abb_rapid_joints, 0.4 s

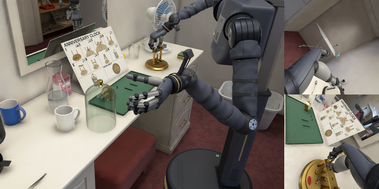R joints 73 98 -103 115 81 -21 -7, 410 -431 138, 8 -1 -100, 92 39 7, 8, tips 15 34 124, 24 57 125, 6 57 125, -10 43 56, -22 41 51. L joints -10 25 33 130 -20 -53 138, 446 562 390, 97 20 12, 19 -98 10, 96, tips 15 12 123, 21 -106 124, 4 -106 125, -13 -107 122, -28 -104 102. Torso joints 736. Camera 372 1229 762, 5 -86 -51, -99 -9 5
T_ROB_R: MoveAbsJ [73.0,98.3,-103.1,114.8,81.1,-20.8,-6.8], vmax, fine, tool0;
T_ROB_R: g_MoveTo 7.8;
T_ROB_R: Set_thumb [15.4,34.2,124.3];
T_ROB_R: Set_index [23.7,57.1,124.9];
T_ROB_R: Set_middle [6.3,56.8,125.4];
T_ROB_R: Set_ring [-9.9,42.5,55.9];
T_ROB_R: Set_little [-22.1,41.5,50.8];
T_ROB_L: MoveAbsJ [-10.1,24.7,33.2,130.4,-19.8,-52.8,137.8], vmax, fine, tool0;
T_ROB_L: g_MoveTo 96.0;
T_ROB_L: Set_thumb [15.0,12.0,123.1];
T_ROB_L: Set_index [21.1,-105.7,124.2];
T_ROB_L: Set_middle [4.0,-106.2,125.3];
T_ROB_L: Set_ring [-12.6,-106.9,121.5];
T_ROB_L: Set_little [-28.2,-104.4,102.2];
Set_torso [735.9];

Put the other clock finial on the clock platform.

T_ROB_R: MoveAbsJ [72.8,97.6,-102.9,114.2,82.0,-22.0,-7.1], vmax, fine, tool0;
T_ROB_R: g_MoveTo 0.0;
T_ROB_R: Set_thumb [16.0,45.8,120.8];
T_ROB_R: Set_index [23.1,53.6,123.9];
T_ROB_R: Set_middle [6.0,50.6,122.8];
T_ROB_R: Set_ring [-10.0,42.7,55.8];
T_ROB_R: Set_little [-21.8,41.5,50.7];
T_ROB_L: MoveAbsJ [-10.1,24.7,33.2,130.4,-19.8,-52.8,137.7], vmax, fine, tool0;
